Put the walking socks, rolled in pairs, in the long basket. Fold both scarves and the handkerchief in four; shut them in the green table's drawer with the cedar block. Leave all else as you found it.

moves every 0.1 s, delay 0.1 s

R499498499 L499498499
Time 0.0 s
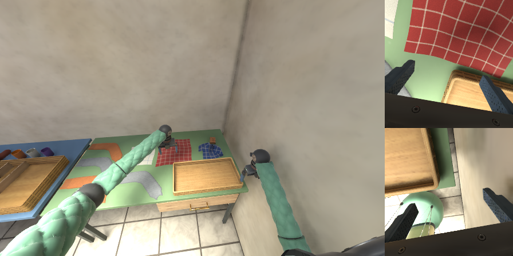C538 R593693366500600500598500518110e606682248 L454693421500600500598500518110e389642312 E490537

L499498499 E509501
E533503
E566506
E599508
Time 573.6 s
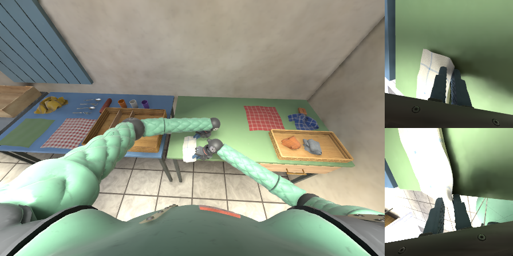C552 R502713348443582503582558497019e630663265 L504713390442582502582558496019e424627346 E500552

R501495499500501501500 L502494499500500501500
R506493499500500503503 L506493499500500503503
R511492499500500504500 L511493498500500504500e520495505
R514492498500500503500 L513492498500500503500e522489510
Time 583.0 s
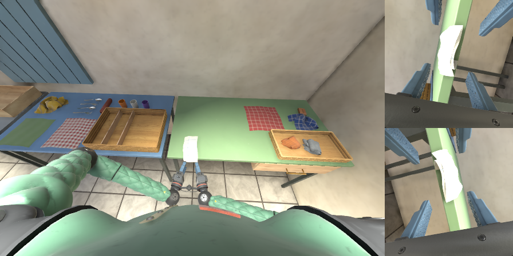C552 R507718339477509597500400509064e628668243 L488718339531509595500600491064e373640312 E500552

R498500512502500500500e496501513 L503499511502500500500e505498507
R499499512 L503498512e505497508
R499499512501500500500 L502499512501500500500e504497507
R499499511 L502499511
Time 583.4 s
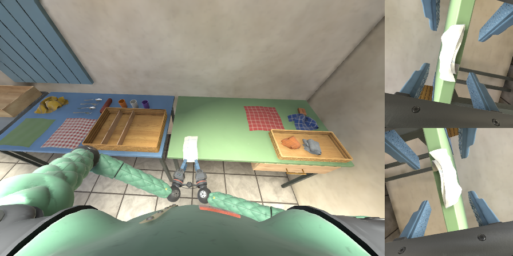C552 R506718344477506597500400506064e627669247 L489719345531506595500600494063e374640315 E500552

R499499510501500500500 L502498510501500500500
R499499508 L502498508
R499498505 L501499506
R499498502
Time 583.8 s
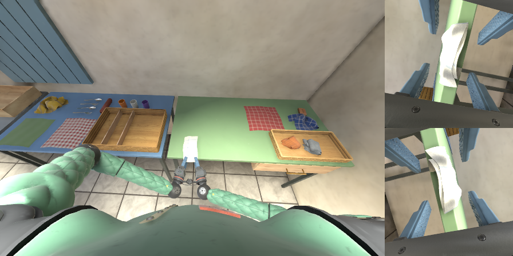C552 R505719348477505597500400505064e625669249 L490718349531505595500600495063e375639316 E500552

hold
hold
R500497499500499500492 L500497499500500500492
R500495499500499500482 L500494499500500499482
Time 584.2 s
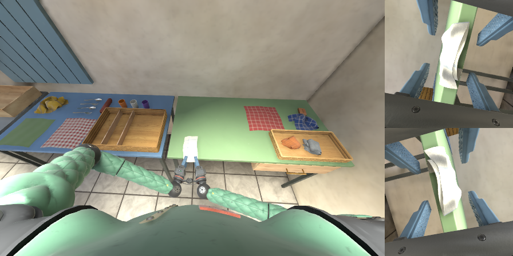C552 R505718349477505597500400506064e626669249 L490718349531505595500600495063e375639316 E500552

R501494500 L500493499
R500494500501500500490 L500494499500500500473
R500495499 L500495499
R500495499500500500490 L501495499500500500490
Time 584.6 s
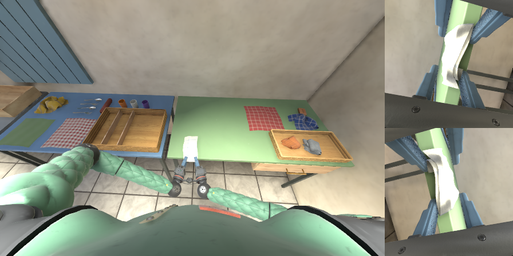C552 R505716349476505597500400505036e626669249 L490716349531505595500600495036e374638316 E500552

R500496499 L501496499
R500496499500500500490 L500497499501500500490
R500498499
R501501499500500500484 L500501499500500500484
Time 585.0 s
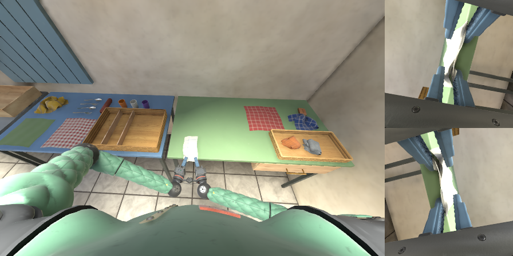C552 R505715349476505597500400505016e627669249 L490715349531504595500600495016e374638316 E500552

R500502499 L500502499
R500502499 L500502499e503499504
R500501499 L500501499
R500501499 L501500499
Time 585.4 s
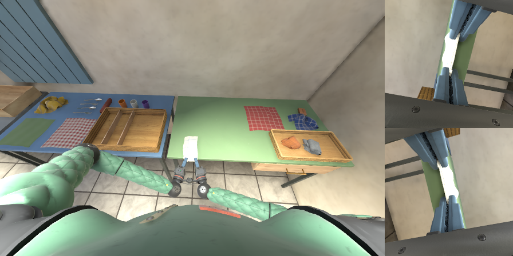C552 R505716349476505597500400505002e626669249 L490717349531505595500600495002e374638316 E500552

L500500499
hold
hold
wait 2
R500498500498500500500 L501497500498500500500
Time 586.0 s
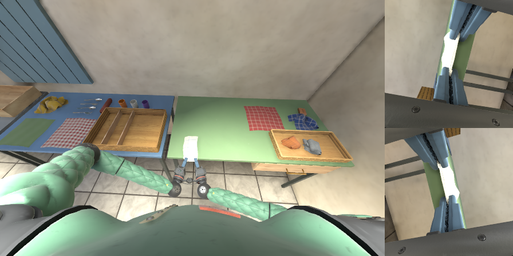C552 R505717349476505597500400505002e626669249 L490717349531505595500600495002e375638316 E500552

R500496501496500500500 L501496500496500500500
R501494501493500500500 L500494501493501501500
R501493501491500501500 L500493501491501501500
R501492503490500501500 L500492502489500501500
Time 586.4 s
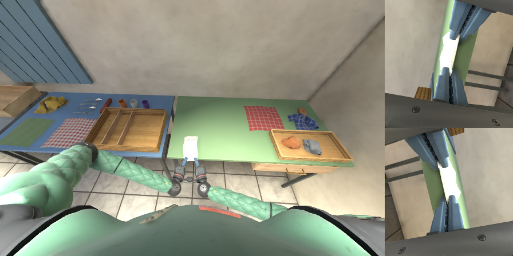C552 R505715349476513596500401513002e627668248 L490715350532512594499599487002e373636317 E500552

R500492503489500500500 L500492503488500501500e491485507
R500491505488500500500 L500491504487500500500e492483509
R500492505487500501500 L501492504487500500500e492483509
R501492504487500501500 L501492504488500501500
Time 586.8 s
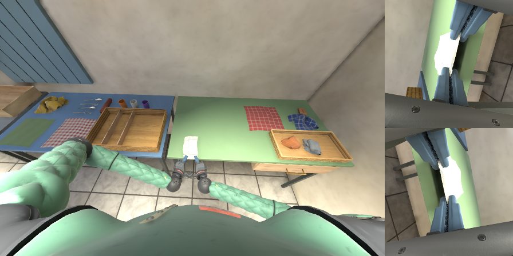C552 R505712351476531592501405532002e630666251 L490712352532531590499594467002e368629320 E500552

R500492503488500500500 L500491504488500501500
R500492504488500500500 L500492504487500500500
R500491505487500501500e506492524 L500492505487500500500
R500492505487500501500 L500492506488500501500
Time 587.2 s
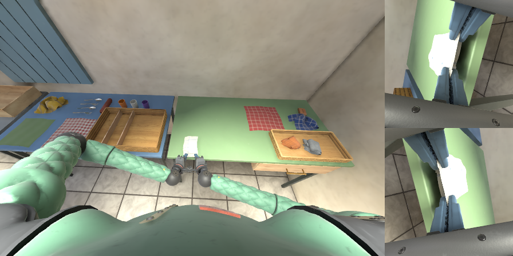C552 R505709353476547585502413549002e633664257 L490709354531548582498587450002e364622323 E500552

R501492506487500500500 L501492506488501501500e497479514
R500493506488500500500 L501492506487500500500e498478515
R500492506488500501500 L500492505487500501500
R500492506487500501500 L500492505487500501500
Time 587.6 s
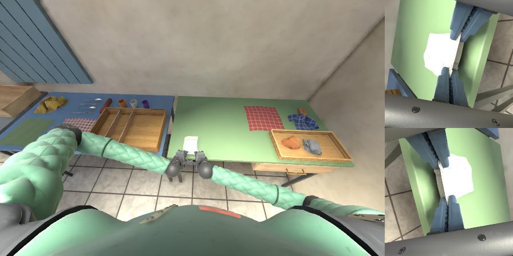C552 R505706356475562575503423564002e634661266 L490706356531563572497576435002e362614327 E500552

R501493505487500500500 L500492505488500500500
R500492505487500500500 L500492506488500500500
R500492505487500501500 L500492506487500501500
R500493506488500501500 L500492506487500501500e504474517
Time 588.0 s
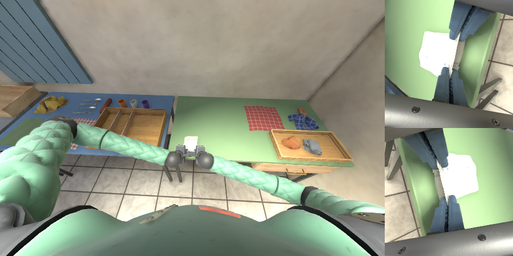C552 R505704359475575561503437578002e635658274 L490703359530575559497563422002e362605332 E500552

R501493506488500501500 L501493506487500501500e505475517
R500492506487499500500 L500493507487500501500e506474517
R500493506487500500500 L500494506488500501500e506475516
R500493507487500501500 L500494506488501501500e508475516
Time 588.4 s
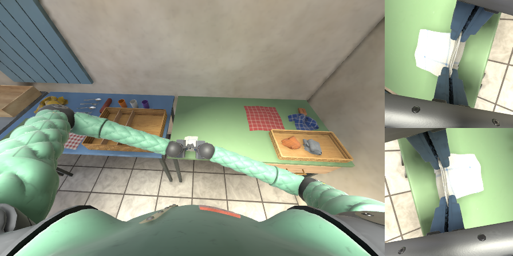C552 R505701361474585546503453588002e634655283 L490701362529585544496547412002e363595338 E500552

R500494506488500501500 L501494505488500500500e508476515
R500496503493500500500 L501495503492500500500
L500497501
hold
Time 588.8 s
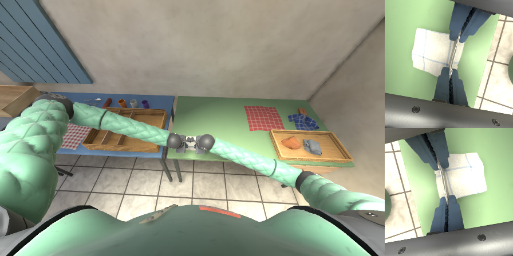C553 R505700363474589537504463593002e633653287 L490700363529589534496536407002e365588341 E500552

R500498499
R500498500499500500500 L500499499499500500500
R501497502494500500500 L500498502495499500500
R501495505490500501500 L499496505491499501500
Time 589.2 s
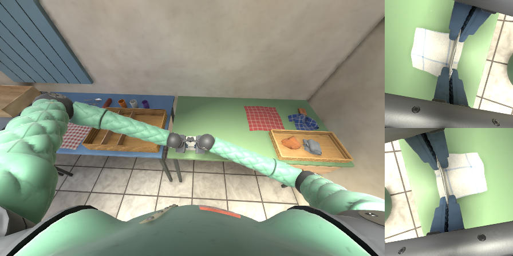C552 R506700364474590534504466594002e633653289 L490700364529590531496534406002e365587342 E500552

R500494507488500501500 L500494506488500501500
R500494507487500500500 L500494506487500501500
R501494507487500500500 L500494507487500501500
R501495507488500501500 L500495507487500501500
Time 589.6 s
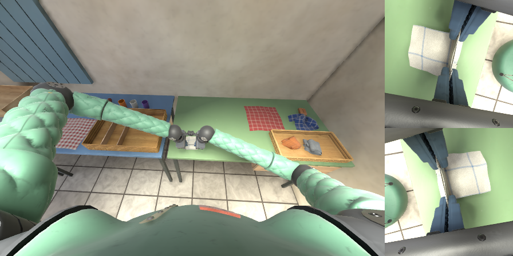C553 R506698367473595517504484599002e630650295 L490698367528595515496516401002e369577347 E500552

R500496507487500501500 L501495507487500500500e518479515
R500497508487500500500 L500497508488500501500e518482514
R500498509488500500500 L499499509488500501500
R500500510488500501500 L500500510487500501500
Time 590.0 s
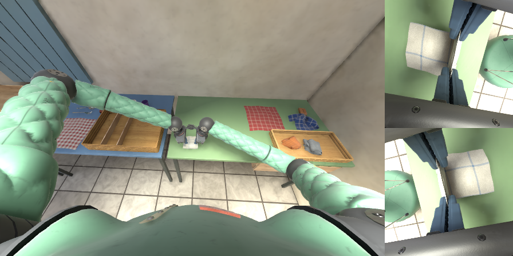C553 R506697370472596501504501600002e627649300 L490697370527596499496500400002e374570351 E500552

R500502510487500501500 L500503509487500500500
R501504510487500500500 L500504509487500500500
R501505510488500500500 L500505510488500501500
R500505510488500500500 L500505509488500501500
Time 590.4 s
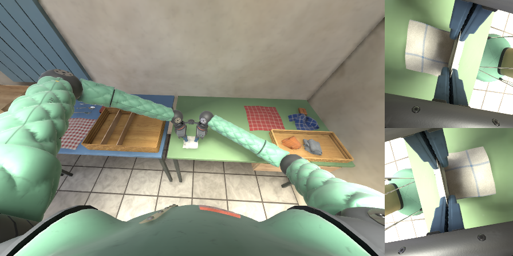C553 R506699375471594480504522598002e620649307 L490699376527594479496479402002e379573353 E500552

R500506510488500500500 L501505509488500500500e513520502
R500506509489500501500 L500506508489500500500
R501507508490500501500 L500507509489500501500
R500508508490500500500 L500509508489500501500
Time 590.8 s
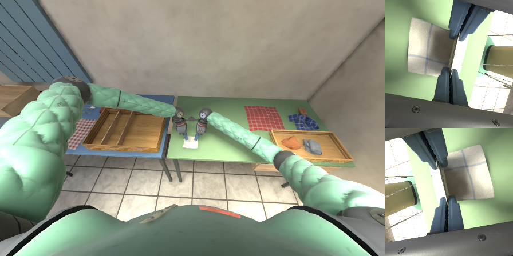C553 R506702379470589465504538592002e614649311 L490703380526589462496462408002e383580353 E500552

R500508508489500500500 L500508509489500501500
R500508508489500500500 L500508507490500500500
R501509508489500500500 L501509508490500500500
R501508508490500501500 L500509507489500501500
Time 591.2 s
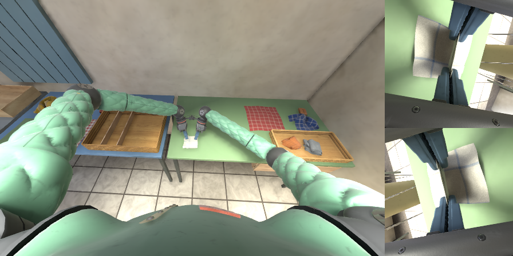C553 R506707383470582450504553585002e606649316 L490707384526582449496448415003e389589354 E500552

R500508507490500501500 L500508507490500501500e528521504
R501507506491500500500 L500507505491500501500
R500504504493500500500 L500505504493500501500
R500503502495500500500 L500503502495500500500
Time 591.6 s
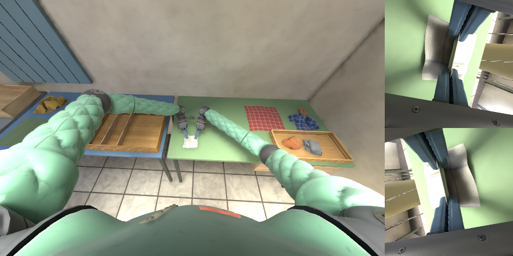C553 R506710386470574440503564577002e599649319 L490710386525574438497436423003e397595354 E500552

L500500500498500500500
R500499499 L500499499
R501498499500500500500
hold
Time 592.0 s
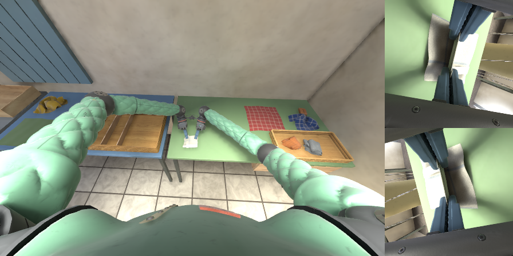C553 R506711386470573438503566575002e598649320 L490711387525573436497435424003e398596354 E500552

R500499500
R501501501498500500500 L500501501498500500500
R501502502497500500500 L501502502496500500500
R501503502496500500500 L501503502496500500500
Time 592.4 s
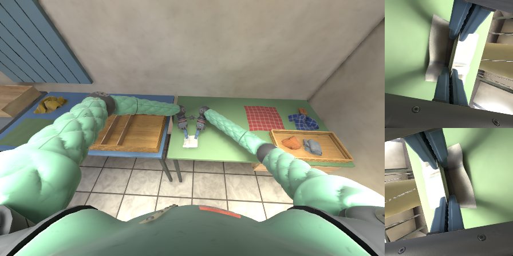C553 R506712387470571436503567574002e596648321 L490712388525571434497433426003e400598354 E500552

R501503502496500500500 L501503501496500501500
R501503501496500500500 L501503501496500501500
R501502501497500500500 L501502501496501500500
R500501500498500500500 L500501501
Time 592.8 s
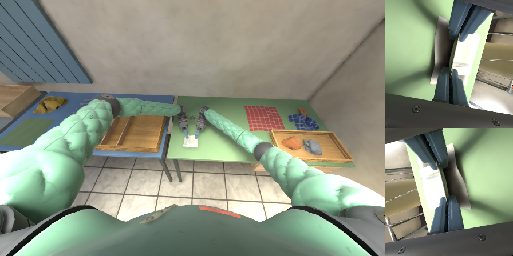C553 R506713388469567432503572570002e593648322 L491713388525567430497428430003e404601354 E500552

hold
hold
hold
R501497497500500500510 L500498497500499501510
R501496495500500500514 L500497495500499501513
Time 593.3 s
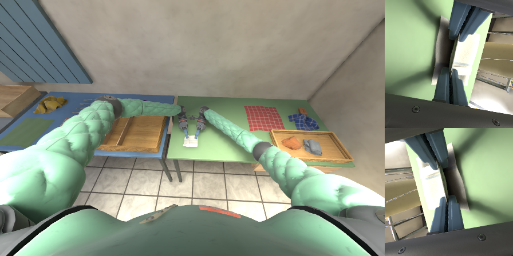C553 R506714388470567432503572569002e593648322 L491714389525567429497428431003e404601354 E500552

R500496495 L499496495
R500496497500500500515 L499496497501500500507
R500496498 L499495499
R500496500499500500505 L500495500499500500504
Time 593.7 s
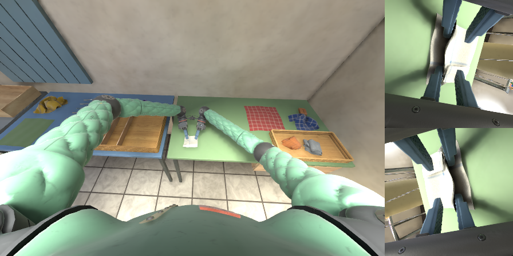C553 R506712387470567432503572569022e594648322 L491713388525567430498428430022e402600354 E500552

R500495505498500500500 L501495505498500500500e518504504
R500494511498500500500 L501495510498500500500
R501493513 L501493513
R501492512 L501492511500500500503
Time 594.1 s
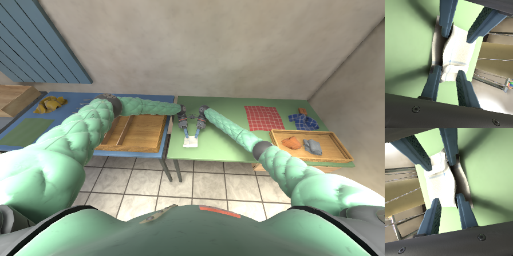C553 R506711390469565430503574567027e591646325 L491711391525565428498427432026e406600355 E500552

R500491510501500500500 L500490510
R500490508502500500503 L500489509501500500500
R500488508 L500488509502500500500
R501487507502500500500 L500488507502500500500
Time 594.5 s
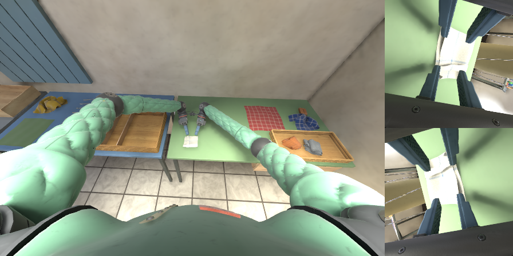C553 R507707395470566431503573568027e590644327 L491707395525566429498427432029e407598356 E500552

R500491505 L500492504
hold
hold
L500498499
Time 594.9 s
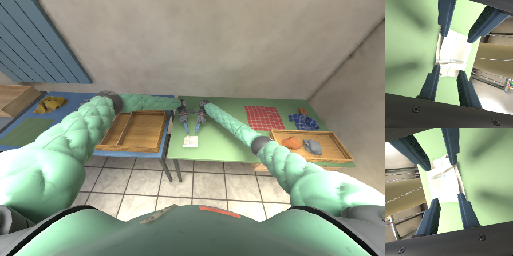C553 R507705397470567432503572569030e590643328 L491705397525567430498428431029e406597356 E500552

hold
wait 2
R501496497502501499500 L501497501502499501500
R502493496504503497500 L501494504503497502503
R504490494507505496500e513497498 L502491508505495503500e507495504
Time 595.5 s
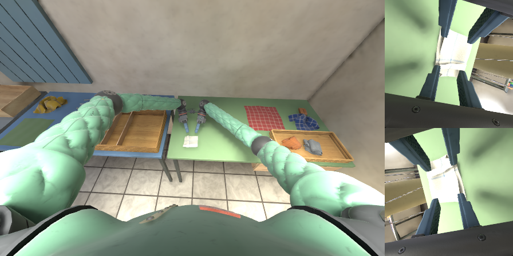C553 R507704396470568434505571571030e593644326 L491704398525568431499429429029e405595356 E500552

R505487493509506496503 L503490511506494503504e506492504
R506485492510507495500 L504489513508493504500
R505485491511508494505 L505489514508492504500
R506485491512509494500 L505487516509492504500
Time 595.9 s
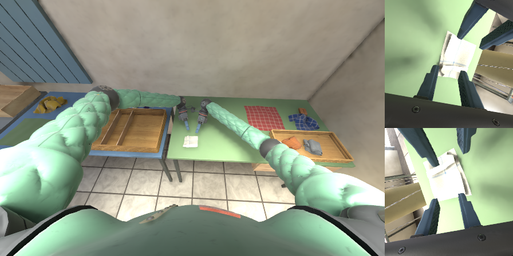C553 R508700394469577444514562577033e602644323 L492701402527574439508435424033e403590358 E500552

R506486492512509494500 L505489515509492504504
R506487493512509494500 L506490514508492504500
R506489492512509494504 L507491514508491504500e509490505
R506492492512508494500 L507492514509491504500
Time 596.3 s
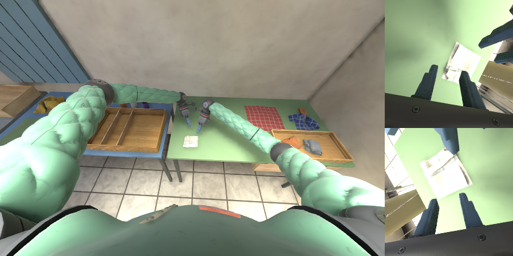C553 R511694391471588464530545584035e613644317 L495697409529583452521445419037e401584359 E500552

R506493493511508494500 L507492513509491505503
R506496492508510494500 L507495512507490505500
R505498491505512495503 L508495512505489505500
R505499491503514495500 L508497511503487506500
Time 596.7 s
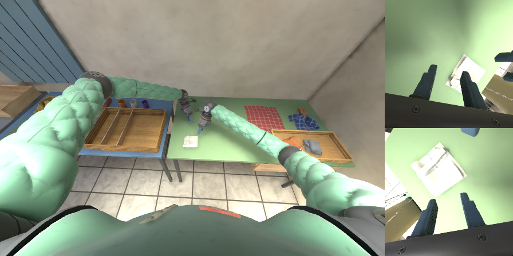C553 R514692388476596483547527584043e621644311 L498695416528590467538458418040e403576362 E500552

R505498491501515495500 L509496511502486506504
R505499491500515496500 L510497511502486506500e523496506
R505499491500515496503 L511497510502486506500
R506498491500515496500 L511496510503485506500
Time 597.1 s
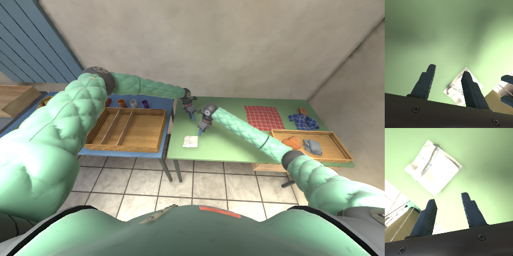C553 R517692385479597490566522572046e624646307 L503694421526594476558465426044e409571364 E500552

R506498491500515495500 L512496510503485506503
R505499490500515495500 L512496510502486507500
R505499491500515496504 L513497510502486506500
R505499492500515496500 L514497509502486506500
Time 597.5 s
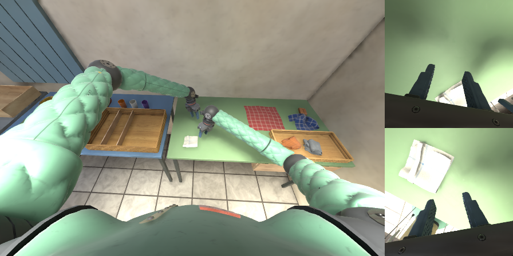C553 R519692381484598494582517555050e625648303 L508693426521596484575474440047e417567366 E500552

R505499491500515496500 L514497508502486506503e525508502
R505499491500515495500 L515497509503485506500e526510502
R505498492500515495503 L515498508503485506500
R504498492500515496500 L516497508502486506500e530512501
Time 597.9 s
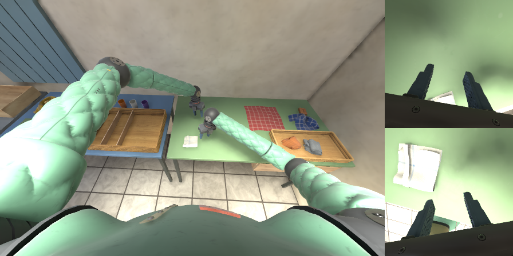C553 R521692378489599497593511535053e625650300 L514693431515598491589483457050e426566368 E500552

R505499491500515496500 L518497508502486506503e531516500
R505499491500515495500 L517498507502486507500e533514499
R505498492501515495503 L519497506503486506500e536512500
R505499492500514496500 L517498506502487506500e532516497
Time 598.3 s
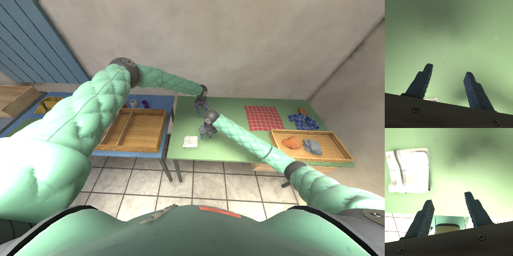C553 R524692375495600499599505513056e624653296 L522692435507600496597492477053e437567368 E500552

R504499493500512496500 L515498505502488505500e529520497
R502499495500509497500 L511498503502491504500e524519497
R501498496500507498500 L507498502502493503503
R500498497 L504498501
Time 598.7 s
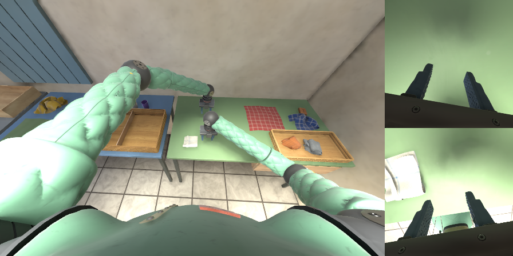C553 R526692373499600499600501496055e623654294 L528692437500600499600500492053e444570368 E500552

hold
hold
hold
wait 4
R498499498 L498497498
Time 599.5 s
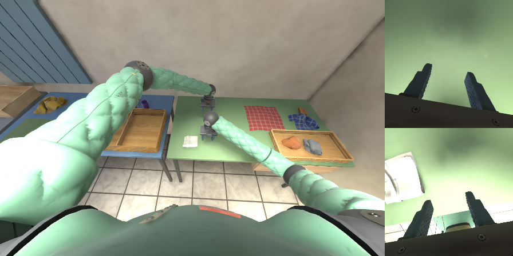C553 R526692372500600499600500494055e623654294 L529692437499600500600501494056e445570368 E500552

L497497498
R498498499
hold
hold
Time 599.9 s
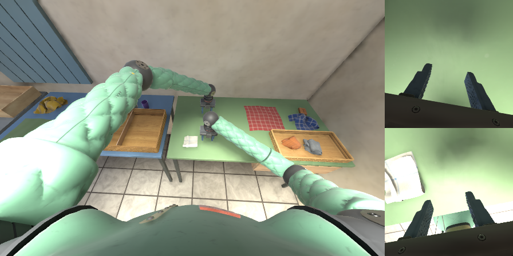C553 R526692372500600499600500494055e623654294 L529692437500600500600500494056e444570368 E500552

hold
B501498500
B502493500
B503488500
B505483500
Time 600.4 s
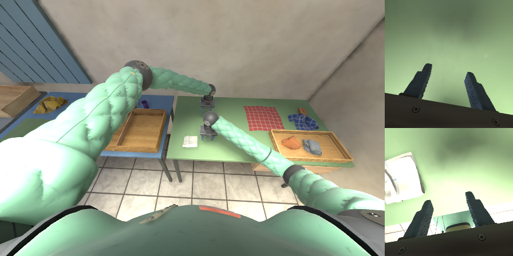C553 R526692372500600499600500494055e625654294 L529692437500600500600500494056e447570368 E500552

B507478500
B508474500
R500499499 B509469500
B511465500
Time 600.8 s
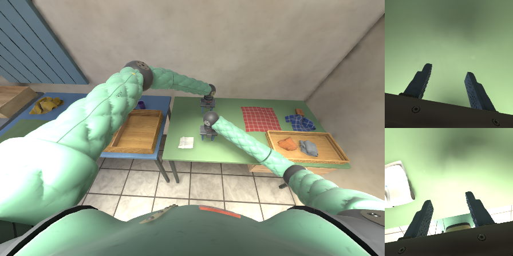C553 R526692372500600499600500494055e626654295 L529692437500600500600500494056e447570368 E500552

B512462500
B512458499
B513454499
B514452499
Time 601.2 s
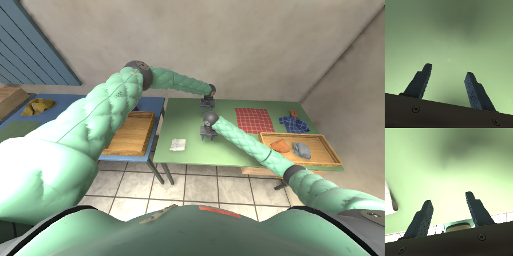C553 R526692372500600499600500494055e626654295 L529692437500600500600500494056e448570368 E500552

B515449499
B516446499
B517446500
B517444500
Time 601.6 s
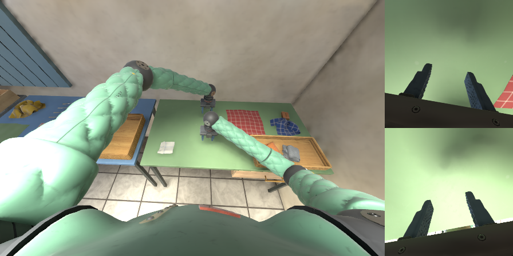C553 R526692372500600499600500494055e626654295 L529692437499600500600501494056e448570369 E500552

B517443499
B517443499
B517444499
B516445500
